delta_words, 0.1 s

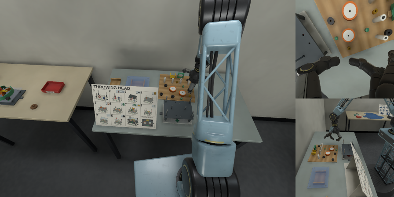R 331 773 700, 0 100 0, 54 1 84, 23, tips 0 -25 158, 30 123 158, 0 21 160, -30 119 162. Base. Camera 1714, 0 79 62, 100 0 0

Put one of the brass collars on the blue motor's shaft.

R right 7 down 17 away 8 cw 2 open 1t500500500i500500500m500501501r500504497
